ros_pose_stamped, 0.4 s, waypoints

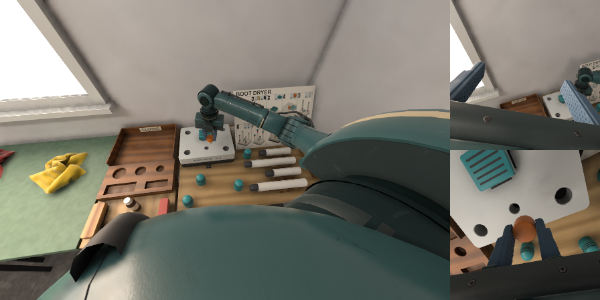R 532 -231 935, 6 3 -100, -58 -81 -6, 31. L 424 145 1418, 80 -57 -18, -59 -71 -38, 110. Base. Head -32 50. Camera 95 -40 1419, 54 -33 -77, -52 -85 0
right_pose: {position: {x: 0.5321, y: -0.2313, z: 0.9348}, orientation: {x: -0.951, y: 0.306, z: -0.025, w: 0.025}}
right_gripper: {position: 0.0305}
left_pose: {position: {x: 0.4237, y: 0.1445, z: 1.4182}, orientation: {x: 0.671, y: -0.373, z: 0.637, w: 0.070}}
left_gripper: {position: 0.1100}
base: {forward: 0.0000, left: 0.0000, turn_left: 0.000}
head: {pan: -0.552, tilt: 0.880}

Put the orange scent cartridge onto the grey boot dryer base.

right_pose: {position: {x: 0.5396, y: -0.2158, z: 0.9237}, orientation: {x: -0.965, y: 0.260, z: -0.023, w: 0.026}}
right_gripper: {position: 0.0269}
left_pose: {position: {x: 0.4236, y: 0.1443, z: 1.4181}, orientation: {x: 0.671, y: -0.373, z: 0.637, w: 0.070}}
base: {forward: 0.0000, left: -0.0001, turn_left: -0.001}
